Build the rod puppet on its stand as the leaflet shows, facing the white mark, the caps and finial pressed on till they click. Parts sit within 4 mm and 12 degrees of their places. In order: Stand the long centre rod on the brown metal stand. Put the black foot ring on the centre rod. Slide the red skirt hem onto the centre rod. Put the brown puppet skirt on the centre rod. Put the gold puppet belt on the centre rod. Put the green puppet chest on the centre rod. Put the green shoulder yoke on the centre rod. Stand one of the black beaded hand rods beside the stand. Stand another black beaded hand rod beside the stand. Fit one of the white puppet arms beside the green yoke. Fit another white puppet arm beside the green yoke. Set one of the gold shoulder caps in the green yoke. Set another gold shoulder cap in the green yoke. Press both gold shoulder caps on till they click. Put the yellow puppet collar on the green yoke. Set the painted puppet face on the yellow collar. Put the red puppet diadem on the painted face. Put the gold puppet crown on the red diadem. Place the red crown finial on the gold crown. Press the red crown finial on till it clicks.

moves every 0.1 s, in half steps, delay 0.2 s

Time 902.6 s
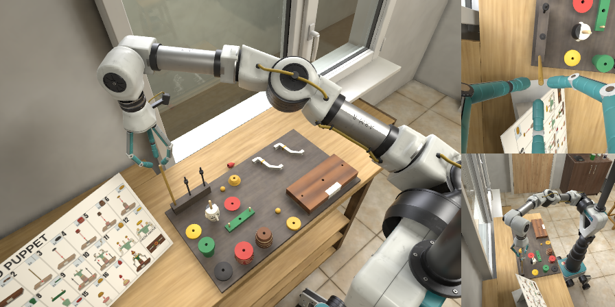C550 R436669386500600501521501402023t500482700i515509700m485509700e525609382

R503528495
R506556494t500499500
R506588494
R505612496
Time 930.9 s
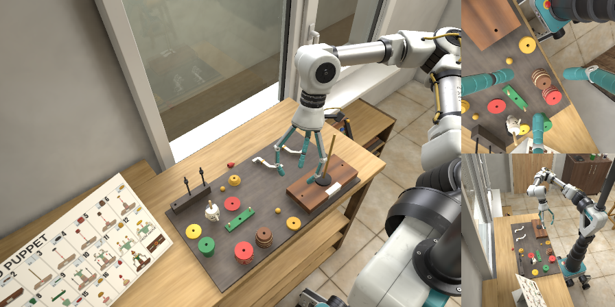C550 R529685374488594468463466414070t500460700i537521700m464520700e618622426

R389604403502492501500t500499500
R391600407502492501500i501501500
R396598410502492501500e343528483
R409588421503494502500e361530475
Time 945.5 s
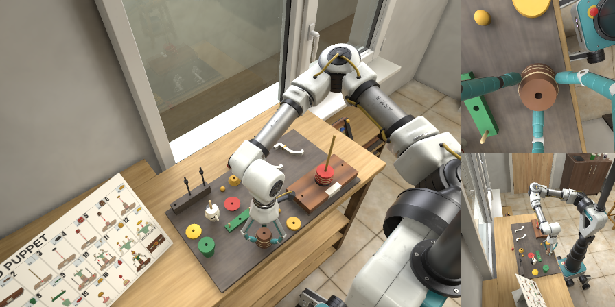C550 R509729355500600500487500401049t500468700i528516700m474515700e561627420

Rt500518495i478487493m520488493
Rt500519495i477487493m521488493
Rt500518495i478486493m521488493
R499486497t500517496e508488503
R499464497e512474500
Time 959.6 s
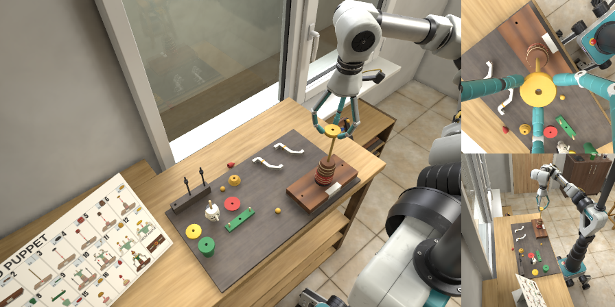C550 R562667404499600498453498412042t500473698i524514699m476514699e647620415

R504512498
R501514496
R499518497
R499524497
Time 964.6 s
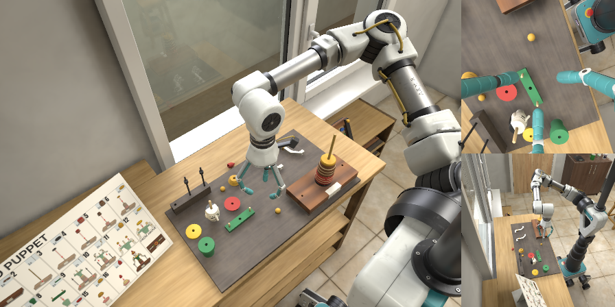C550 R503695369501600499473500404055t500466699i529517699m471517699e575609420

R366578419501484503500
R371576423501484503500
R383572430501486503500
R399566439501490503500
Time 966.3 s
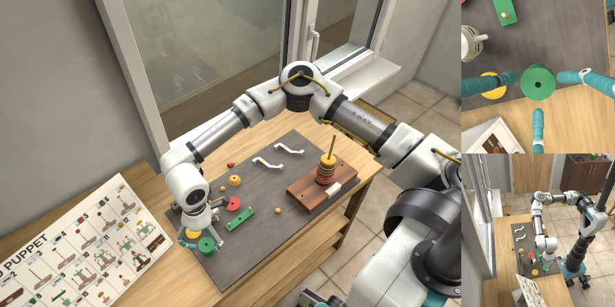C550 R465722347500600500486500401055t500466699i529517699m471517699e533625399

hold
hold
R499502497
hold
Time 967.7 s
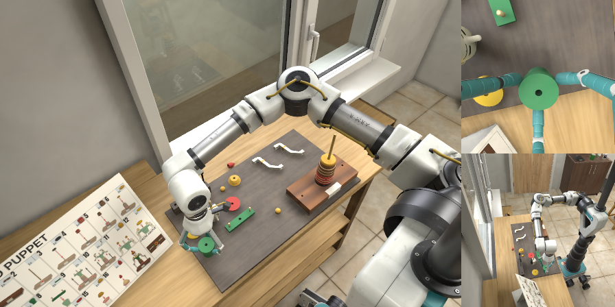C550 R465726347500600500486500401047t500470699i526516699m474515699e532628399

R499486497t500515496
R499462497
R516436508i480486494
R546416525
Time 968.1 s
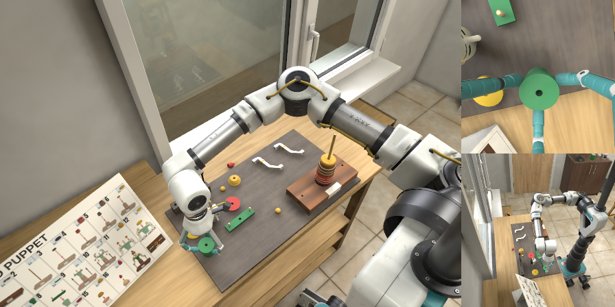C550 R465726347500600500486500401045t500472699i526516699m475515699e532628399

R580408546501504498500
R607402563500510500500
R622402573500514500500
R630404578499516497500
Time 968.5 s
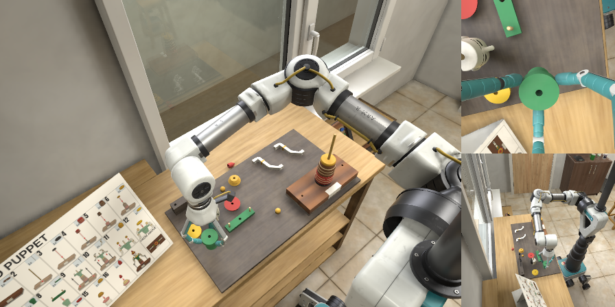C550 R472713352499600500486500401045t500471699i526515699m475515699e543618407

R632404580499516497500e651448561
R633404578499516497500e658454551
R631404577501516498500e663462543
R633404578501518498500e672470534
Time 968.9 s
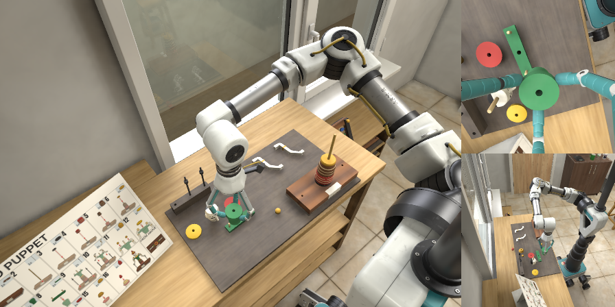C550 R492698365499600500477500403045t500471699i526515699m475515699e567609417

R633406578499518497500e671482524
R633404578499518497500e673488513
R633404578499518497500
R632404580499516497500
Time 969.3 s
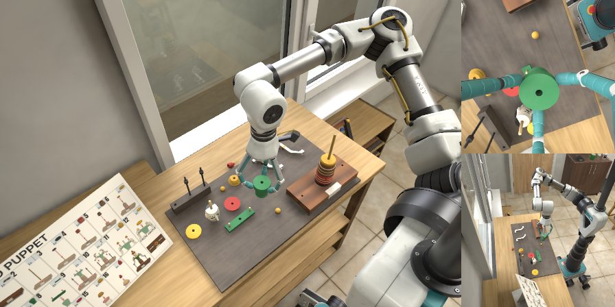C550 R514683378499600500468499405045t500471699i526515699m476515699e595605422

R630406578501516498500
R627410576502516497500
R617418570502514497500
R605428562501512496500e609524476
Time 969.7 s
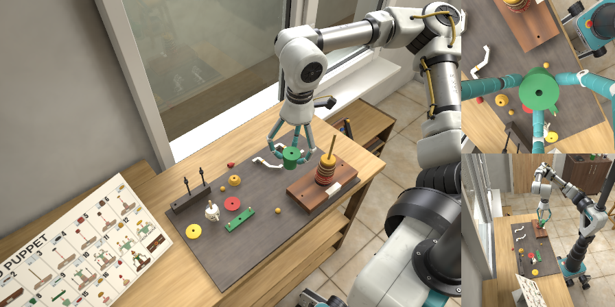C550 R532670389499600500460499408045t500471699i526515699m476515699e615606421

R587444550499508497500
R567462540
R544478524
R523490513
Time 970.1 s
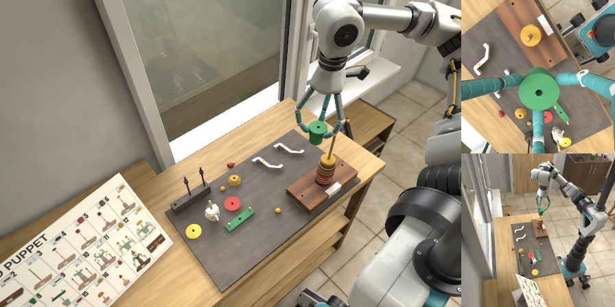C550 R551658401499600500454499411045t500471699i526515699m476515699e636611417

R509494504
R503496499501502498500
hold
hold
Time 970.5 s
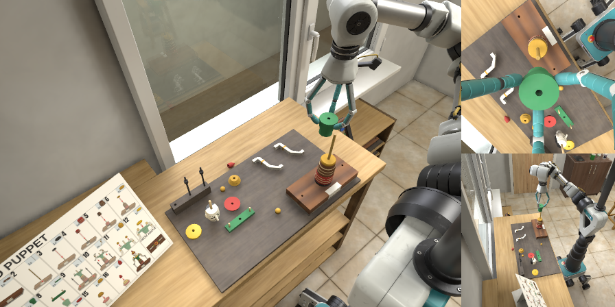C550 R556656404500600500453500411045t500471699i526515699m476515699e639612417

R512502496
R526504498500500500500
R535508497499500502500
R537508498
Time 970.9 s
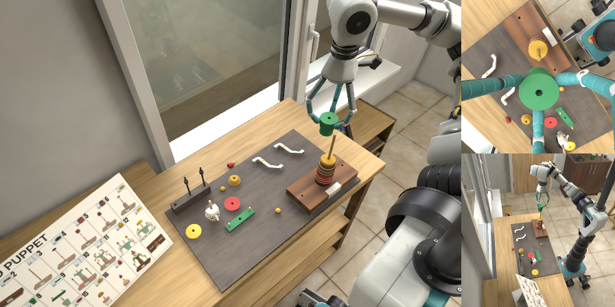C550 R557656404500600500453500412045t500471699i526515699m476515699e640613416

R530508498
R520508499
R511508498498500499500
R505510496
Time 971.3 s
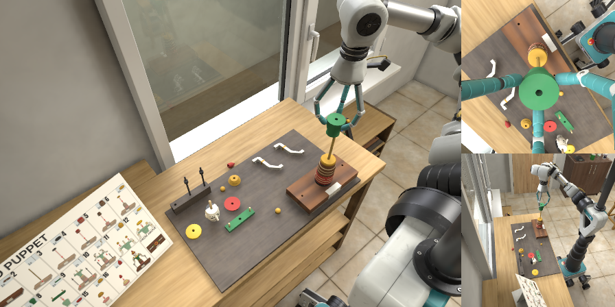C550 R562658404499600499453499412045t500471699i526515699m476515699e644616415

R502512497
R501514496
R499522497
R499530497
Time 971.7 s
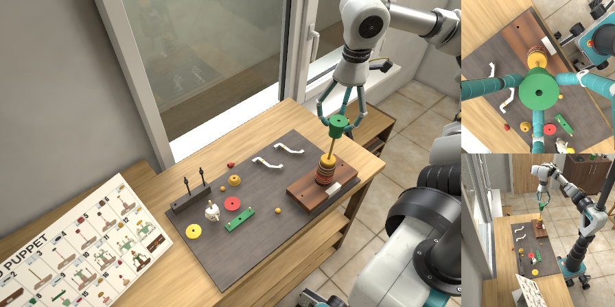C550 R563660404499600499453498412045t500471699i526515699m476515699e646618415

R499542497
R499552497
R498570496
R501586496
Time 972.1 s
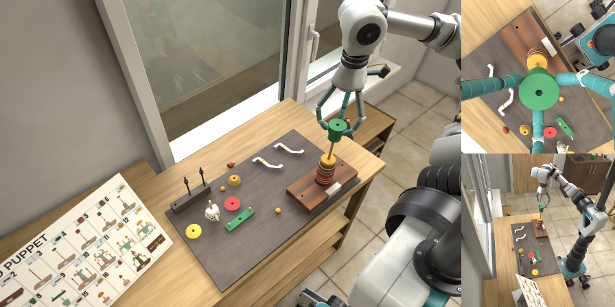C550 R563665404500600498453498412045t500471699i526515699m476515699e647621415

R499592497i480485493e526536493
R501586496e526534493
R501568496e522524493
R501550496
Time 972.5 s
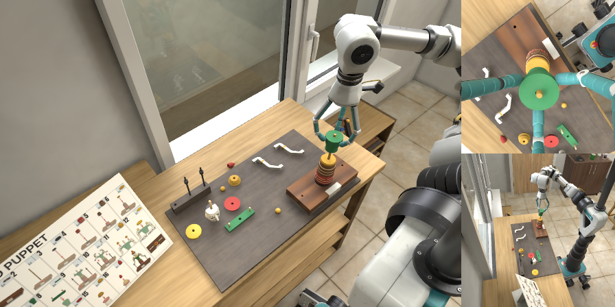C550 R563679404500600498453498412045t500471699i526515699m476515699e649625415

R499530497
hold
hold
hold
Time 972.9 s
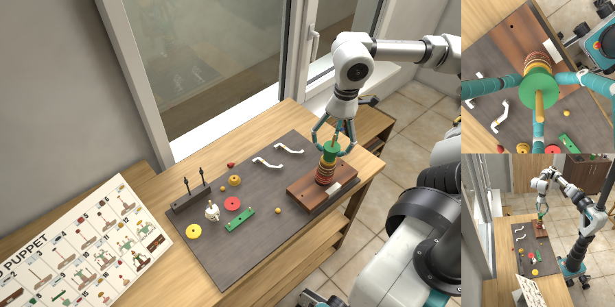C550 R563687404500600498453498412045t500471699i526515699m476515699e650627415

hold
Rt500508498i489493497m510494497
Rt500501500i500500501m500500501
Rt500499500i501500500m499500500
Rt500499500i501500500m499501500
Rt500498500i501501500m499501500
Ri501501500m499501500
hold
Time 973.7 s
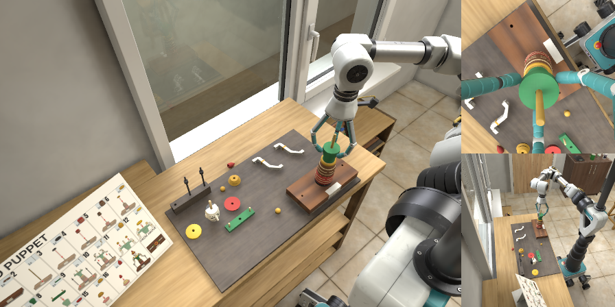C550 R563688404499600498453498412052t500468699i529517700m473517699e650627414

Rm498501500
Rt500499500m498501500
R499496497t500498501m498500500
R499484497
R499462497m499500500
R482450488502494501500
R448454473502484501500
R412482456502468501500
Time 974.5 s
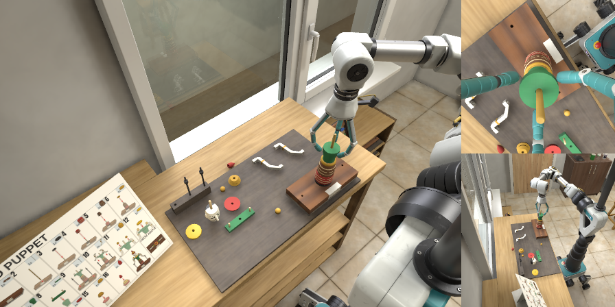C550 R563685404499600498453498412055t500466700i529517700m471517699e650626415

R381524444500452500500e380454543
R366558438500440500500e360462545
R362580433500432500500e346478542
R362588433502428501500e338492535
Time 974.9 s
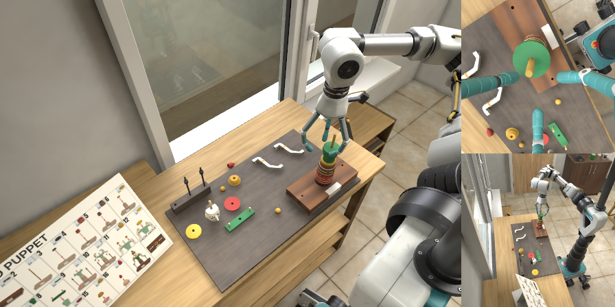C550 R552682399499600499465499406055t500466700i529517700m471517699e638620419

R362592433501426503500e335504525
R362592433501426503500
R362592433501426503500
R364592434501428503500
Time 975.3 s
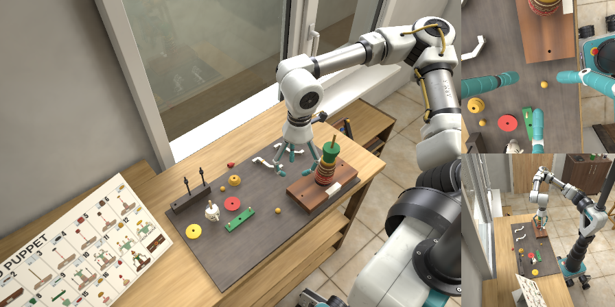C550 R530695389501600499503499400055t500466700i529517700m471517699e610616425

R369590438501432503500
R381584444501440503500
R397574449501450503500
R419564459501464503500
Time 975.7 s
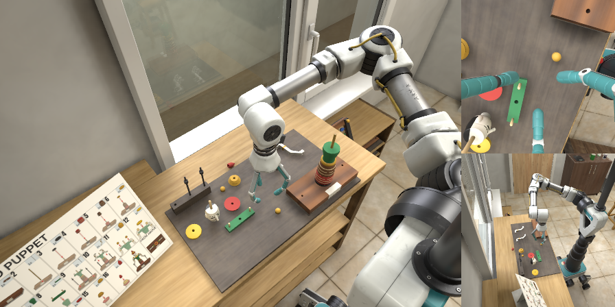C550 R506712379501600500545499411055t500466700i529517700m471517699e576623424

R440552470
R463538480
Re484506495
hold
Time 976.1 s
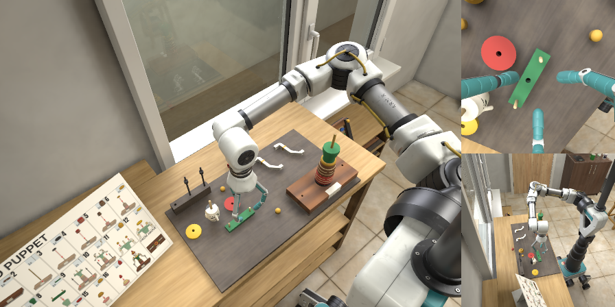C550 R493722372501600500562499421055t500466700i529517700m471517699e563629421

hold
hold
hold
R499516497t500503500i497499500m502499500
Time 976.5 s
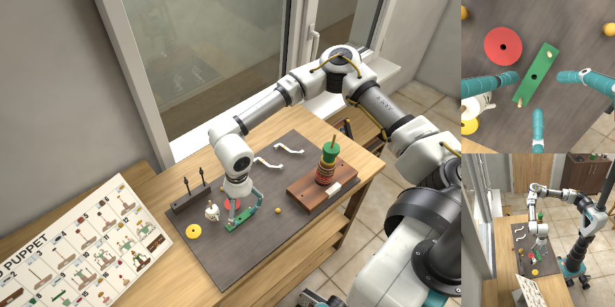C550 R492724372500600500562500422055t500466700i529517700m471517699e562628420

R499534497t500503499i497498499
R501550496t500508498i490494498m509495498
R499554497t500502500i498499500m502498500
R499548497t500505499i494497499m506497499
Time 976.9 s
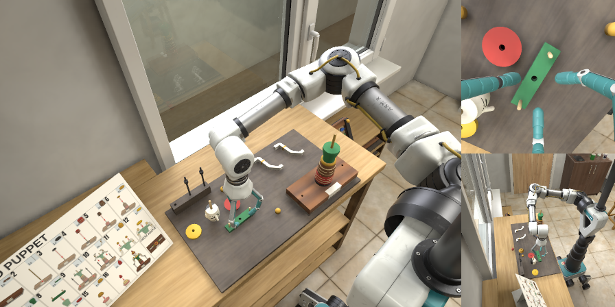C550 R491728372500600500562500422045t500470699i524514699m474515699e561631420

R499536497t500498501i503502501m498501501
R501522496
hold
hold
